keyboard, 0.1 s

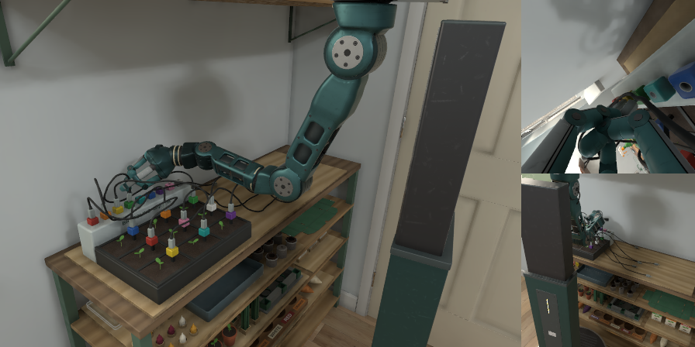R -363 456 913, -77 49 -42, 64 49 -59, 12, tips 0 10 142, -18 -10 106, -11 6 151. Base. Camera 1476, 1 41 91, 100 -3 0

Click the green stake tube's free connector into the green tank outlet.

> z10 thumb 0 -2 0 index 0 0 5
